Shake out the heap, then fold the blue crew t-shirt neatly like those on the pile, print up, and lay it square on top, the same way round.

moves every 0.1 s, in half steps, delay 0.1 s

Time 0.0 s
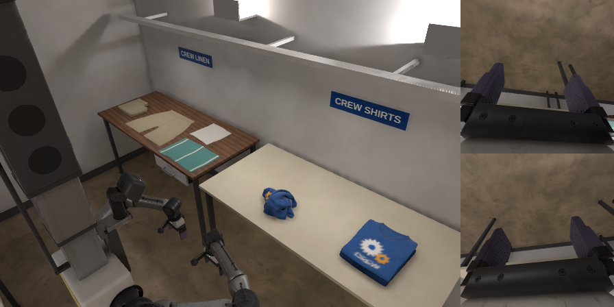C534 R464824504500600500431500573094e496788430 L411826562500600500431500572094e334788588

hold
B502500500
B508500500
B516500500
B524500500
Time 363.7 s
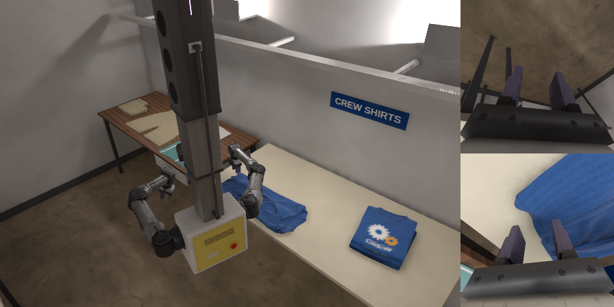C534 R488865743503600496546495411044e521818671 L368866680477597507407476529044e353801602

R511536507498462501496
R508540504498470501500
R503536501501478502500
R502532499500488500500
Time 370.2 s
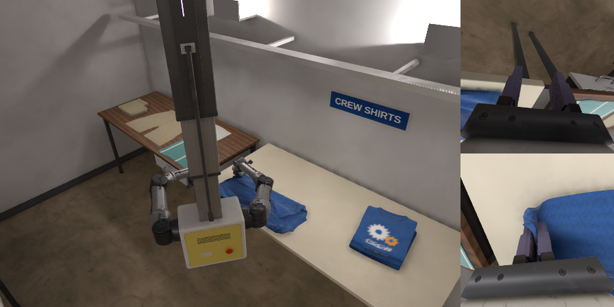C534 R492876744493590543568536436007e531828651 L418866702481597514421476557044e377801633

R448502507502492499500 B500500482
R453502506502494499500 B500500484
R460502505500494500500 B500500486
R463502504 B500500488
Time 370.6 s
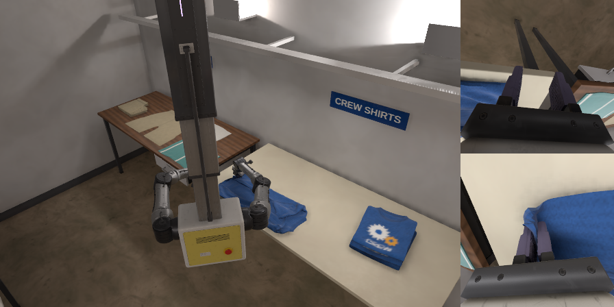C534 R492876744494590543568536436007e527827649 L426866704482597515425476561044e382801637

R468502505501496502500 B500500489
R474502505 B500500491
R480502503500498500500 B500500493
R488502502 B500500496
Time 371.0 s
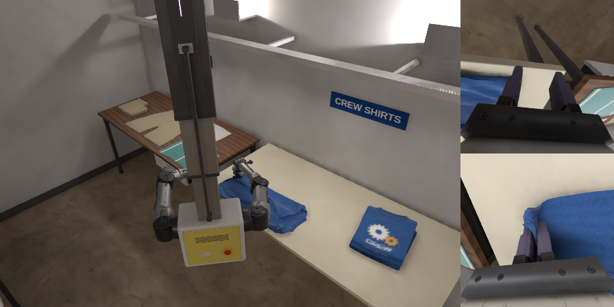C534 R492876744493590543568536436007e523826648 L431866705482597516427476564044e385801640

R492502501500498500500 B500500498
hold
hold
hold
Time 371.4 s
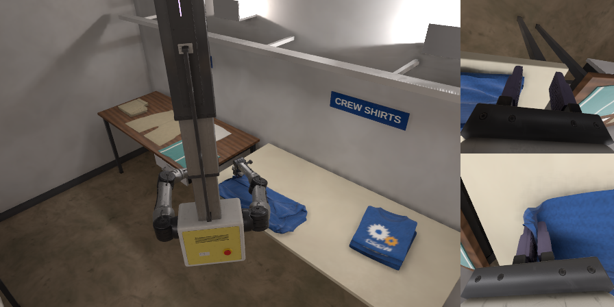C534 R491876744493590543568536436007e522826648 L433866705482597516427476564044e386801640

R500500500 L510502505499502496500
L520502510497504492497
L533504516494504489500
L541504520493506486500
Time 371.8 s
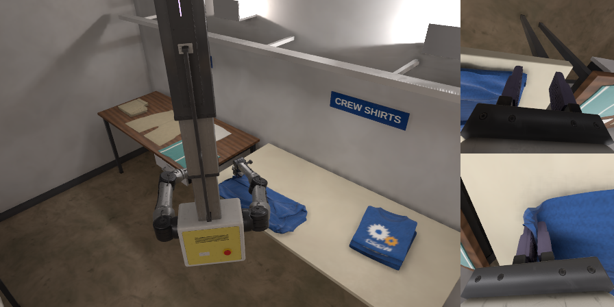C534 R491876744493590543568536436007e522826648 L435867707486598515428480566044e388803641

L544506523492506484500
L544506523494506483500
L544506523495508485500
L543504521495508485494
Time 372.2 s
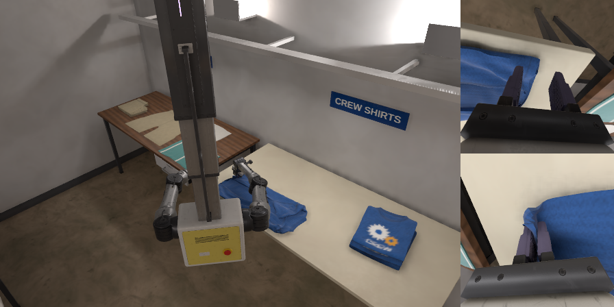C534 R491876744493590543568536436007e522826648 L443868711496599510428490569043e397807641

L536502517494504487500
L524504513495502491500
L511502507499502496500
hold
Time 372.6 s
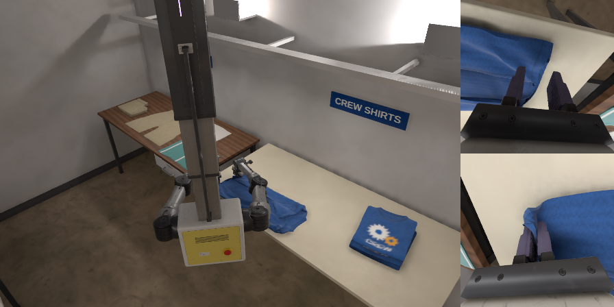C534 R491876744493590543568536436007e522826648 L451869715506600506431500572037e410811641

hold
hold
L494508502
L491518505
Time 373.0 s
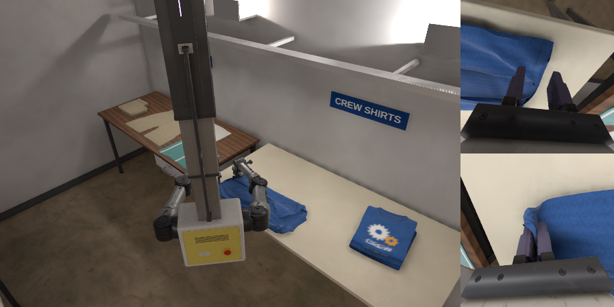C534 R491876744493590543568536436007e522826648 L451869715506600506431500572037e411811640

L491526505
L496528501
L498528501
L500526500
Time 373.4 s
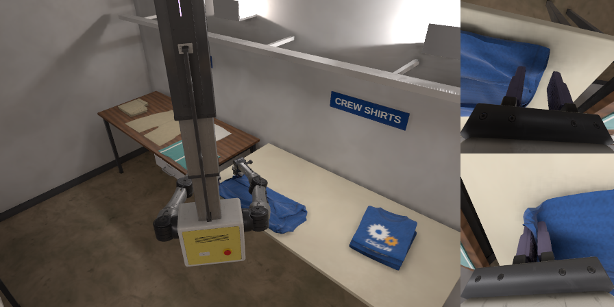C534 R491876744493590543568536436007e522826648 L449874716506600506431500572037e412814640

L500522500
L500520500
L500516500
L502510499500500500493
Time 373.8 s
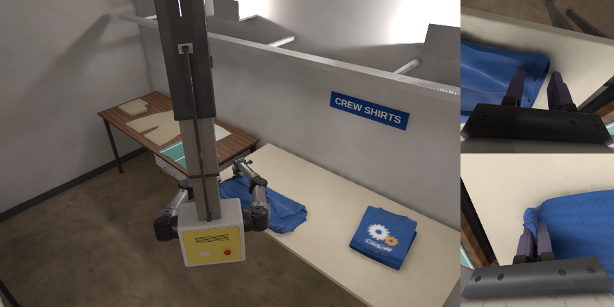C534 R491876744493590543568536436007e522826648 L449879716506600506431500572037e415817639

L503504497
L504504494500500500485
L506504492
L508504491500500500478
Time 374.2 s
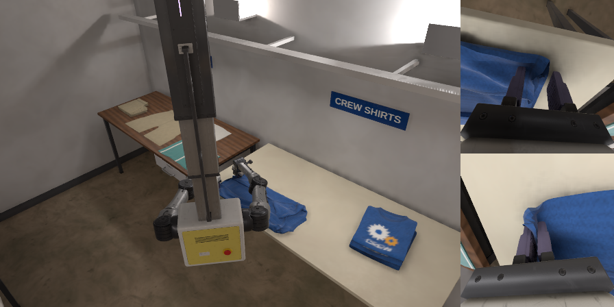C534 R491876744493590543568536436007e522826648 L450879715506600506431500572034e415818639

L506504492
L504504494500500500490
L504504494501500502493
L506504492501500502494
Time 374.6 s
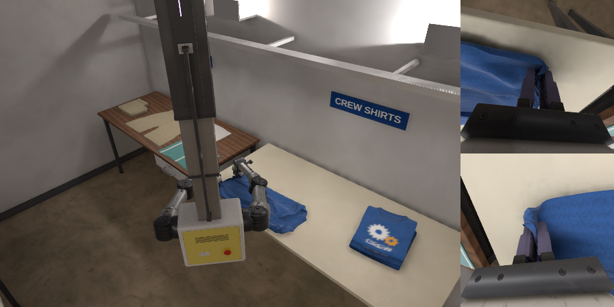C534 R491876744493590543568536436007e522826648 L452879714507600506431500573008e413818639

hold
hold
hold
hold
L499504498499500498490
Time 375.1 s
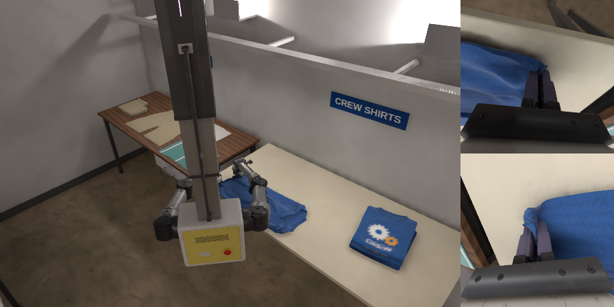C534 R491876744493590543568536436007e522826648 L452879713506600506431500573005e412817640

hold
L501504497500500500500
hold
hold
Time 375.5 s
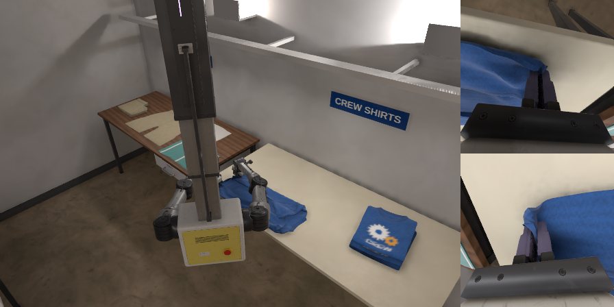C534 R491876744493590543568536436007e522826648 L452879713506600506431500573004e411817640

R501494497 L501494496
R502488495498500501500 L504482492e485480505
R506480494497500499500 L506470492
R508474493497500499500 L508460493498500501500
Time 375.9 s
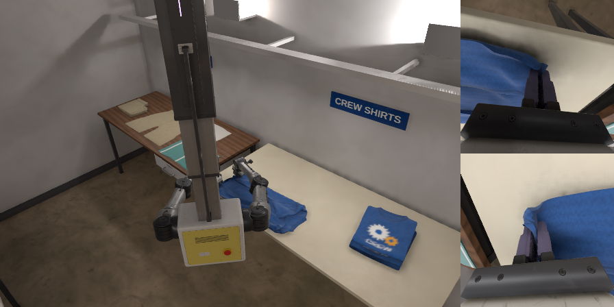C534 R492875743493590542568535435007e523825648 L453877712506600506431500573004e410816640

R510470492 L509456490
R513468489497500499500 L513456487499500503500
R513468487494500500500 L512460485499500503500
R514468485492500501500 L514460485
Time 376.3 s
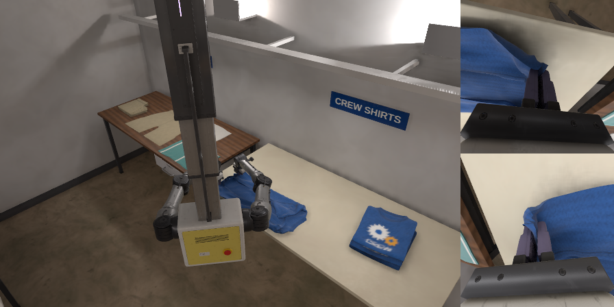C534 R494868741494591540568533435007e528823648 L455868710505600505431500573004e407810641

R514470485491500499500 L516460484496500501500
R517470481491500499500 L517460481497500503500
R517470481491500499500 L521464480
R518472483493500498500 L519468481499500503500
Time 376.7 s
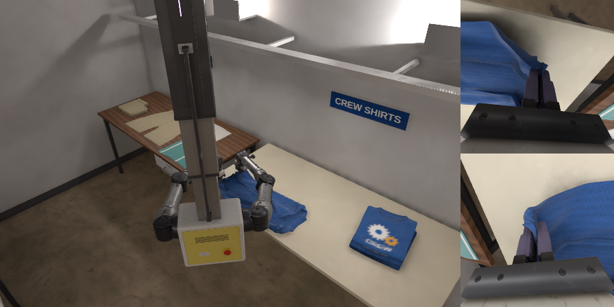C534 R497863738494593535568529433007e533821648 L458860707504600504431500573004e406805641

R512478485494500500500 L516476484
R509486489496500499500 L511482488498500501500
R506492494 L504492494
hold
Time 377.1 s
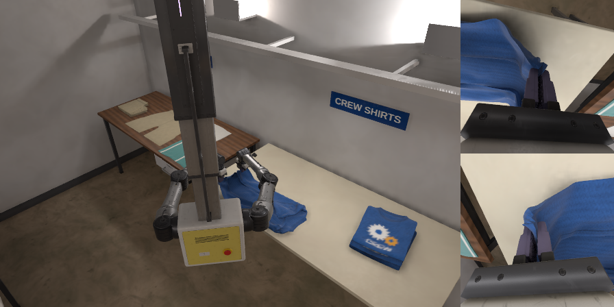C534 R500858735495595531568526432007e537819647 L461855703503600503431500573004e406802641

R500500500498500501500
hold
hold
hold
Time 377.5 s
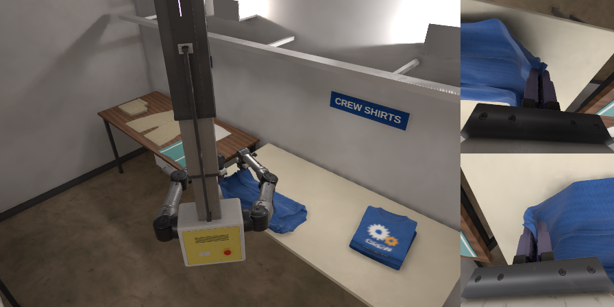C534 R500857735495595530568525432007e537818647 L461854703503600503431500573004e406802641

hold
R508488491 L509486490e503484501
R516476484497500499500 L519472481498500501500
R526464476494500500500 L526458472
R530458471494500500500 L533454466499500503500
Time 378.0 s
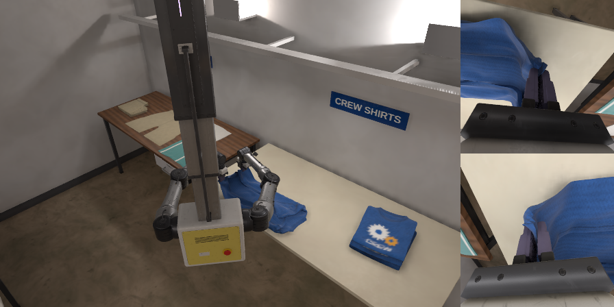C534 R502854733496596529569524431007e540818647 L464851701502600502431500573004e406799641

R534454463494500500500 L535450460499500503500
R537456460492500501500 L540452457
R539458459492500501500 L542454456496498501500
R539462459492500501500 L544458455e520470495
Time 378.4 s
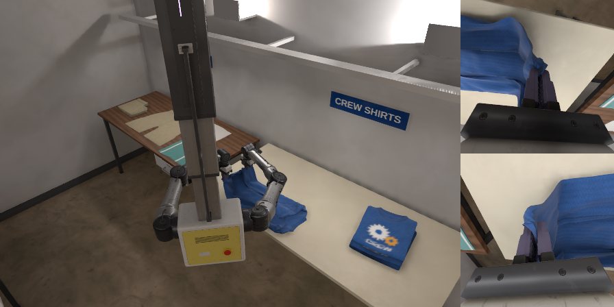C534 R509845725495597524568521430007e549815644 L471841692501600502431500573004e407793641

R541468458492500501500 L543464453499500503500e519468493
R540472457492500503500e553484475 L543468453
R541476454492500503500e552488474 L544472451501500502500
R543476453494500502500 L546472450501500504500
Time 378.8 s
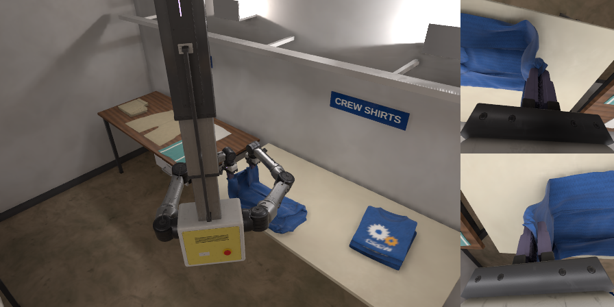C534 R516839717494598520568519429007e560813640 L479834684500600501431499572004e411787640

R543478453495498504500 L546474450
R545480453495498504500 L548478450503500503500
R548482450495500504500 L550480449503500503500
R548484450495500504500 L552480448503500503500
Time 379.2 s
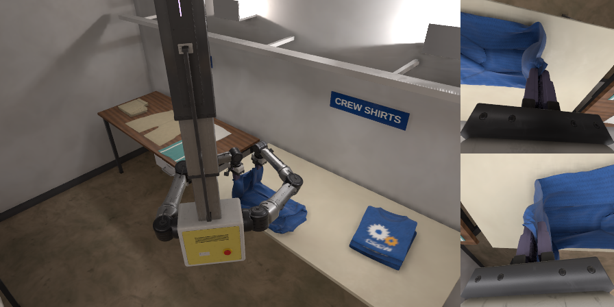C534 R526834708492598517568518429007e571812633 L489829674498600502431497572004e416783638

R547486452495500504500 L548484450
R542490456495500504500 L545488453503500501500
R534494463495500504500 L538492462
R524496473 L528496471501500502500e526488489
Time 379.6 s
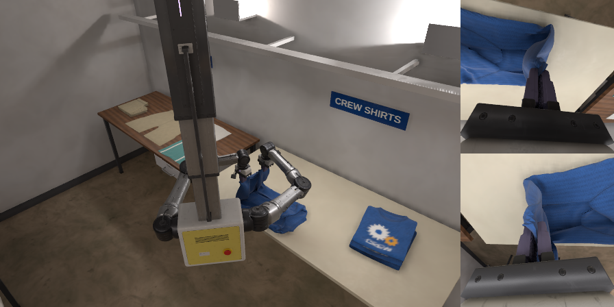C534 R536831696489598514568518429007e581812625 L501825662496600505431494572004e423780636

R514498485 L514498485
hold
hold
hold
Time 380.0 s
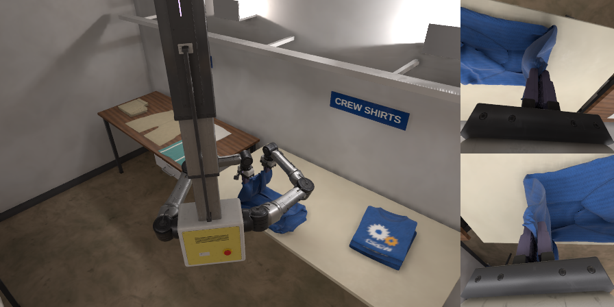C534 R539831693488598513568517429007e584812622 L503824659495600505431493572004e427779634

hold
hold
hold
R497500503 L498500501 B500500499
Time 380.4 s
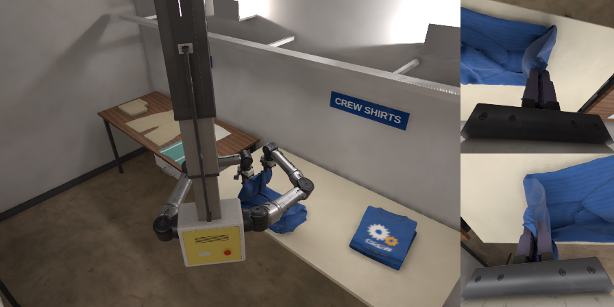C534 R539831694488598513568517429007e584812622 L503824659495600505431493572004e427779634

R495500504498498501500 L496500501 B500500498
R491500505 L492500503501498502500 B500500496
R489500506500498500500 L491500505 B500500495
R486500507 L489500506500496500500 B500500493
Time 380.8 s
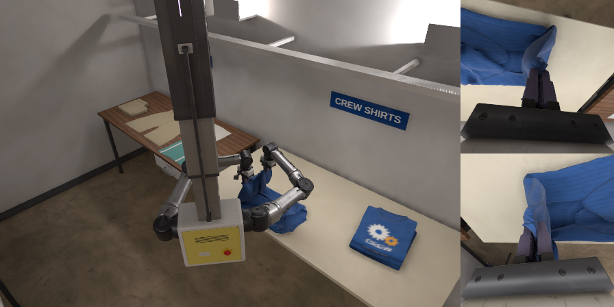C534 R538831694488599512568517429007e584812622 L503824659495600505431493572004e427779635

R482500508500496500500 L487500505 B500500492
R479500512500496500500 L483500506500496500500 B500500490
R475500513500496500500 L479500507500494500500 B500500489
R473500514500494500500 L479500507500494500500 B500500487
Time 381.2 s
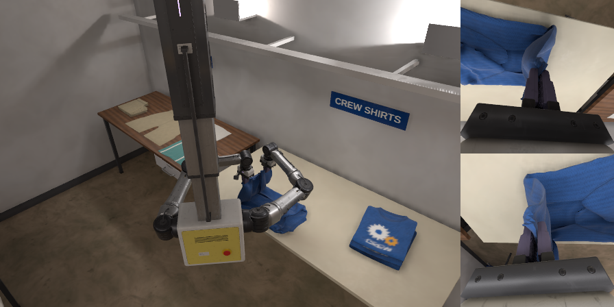C534 R538831694488598513568517428007e583812622 L503825659495600505431493572004e426778636

R469500515500494500500 L477500508500494500500 B500500486
R468500517500494500500 L475500508500494500500 B500500485
R464500519500494500500 L472500512500494500500 B500500484
R462500519500492500500 L470500512500494500500 B500500482
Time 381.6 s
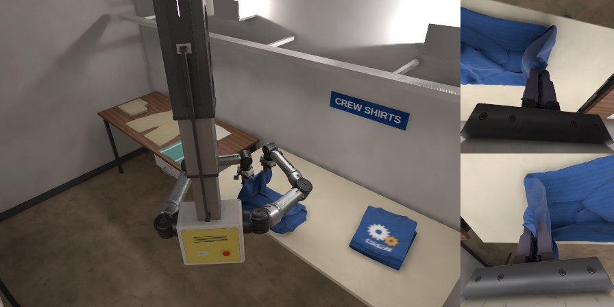C534 R538831694488598512568517429007e582812621 L503825659495600505431493572004e426778639

R458500521500492500500 L468500511500492500500 B500500481
R457498521500492500500 L466500512500490500500 B500500480
R455500522500492500500e469490527 L466500512500492500500 B500500479
R453500523500492500500 L464500512500492500500 B500500478
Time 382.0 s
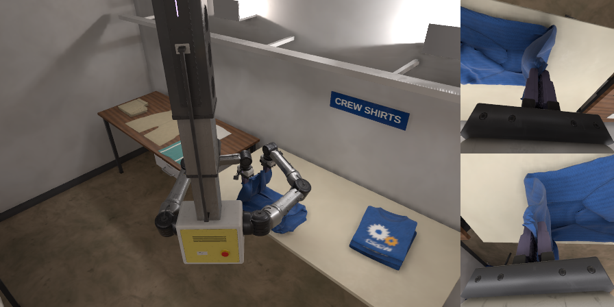C534 R538831694488598512568517429007e580812620 L503825659495600505431493572004e425778643

R453500524500492500500 L462500513500490500500e466488505 B500500478
R450500526500490500500 L460500514501490502500e466490505 B500500477
R447500525500490500500 L459498516500490500500e462494507 B500500476
R445500525500490500500 L460500514500490500500 B500500476
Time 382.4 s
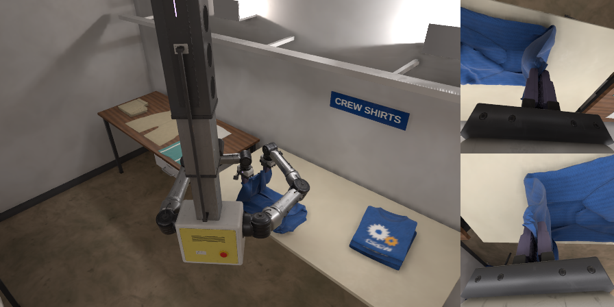C534 R538831694488599512568517429007e578810619 L503825659495600505431493572004e424777646

R448500526502490499500 L460498514500490500500 B500500476
R446498527502490499500 L458500514500490500500 B500500475
R446498527500490500500 L457500515500490500500 B500500474
R444500528500490500500 L457500515500490500500 B500500474
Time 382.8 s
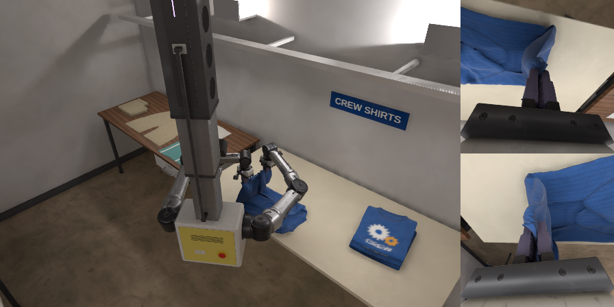C534 R538831694488598513568518429007e575810617 L502825659495600505431493572004e423777651

R444502528500490500500 L458500514500490500500 B500500474
R444500528500490500500 L458500514500488500500 B500500475
R446500527500490500500 L458500514501490502500 B500500475
R446500527500490500500 L457500515501490502500 B500500475
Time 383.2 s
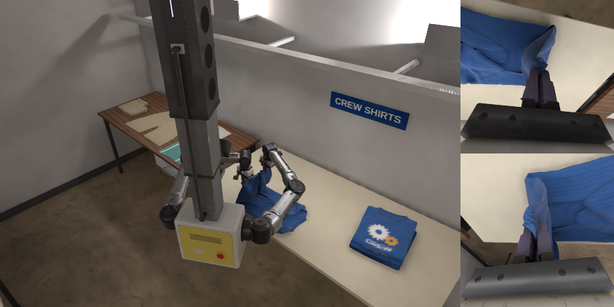C534 R538831694488598513568517429007e571809615 L502825659495600505431493572004e423777655

R447500525500490500500 L458500514498490501500e460494505 B500500475
R447498525500490500500 L458500514498490501500 B500500475
R448500526500490500500 L461498516500490500500 B500500476
R450500526500490500500 L462500513500490500500 B500500477
